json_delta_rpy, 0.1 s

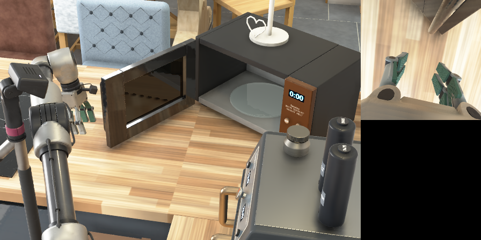R 56 639 60, 21 -3 -98, -12 -99 1, 70. Camera 721 -1000 1249, -16 81 -56, 98 19 0

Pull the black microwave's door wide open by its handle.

{"arm": {"position": {"x": -4.3, "y": -0.3, "z": -1.3}, "rotation": {"roll": -0.1, "pitch": 1.5, "yaw": 0.0}}}
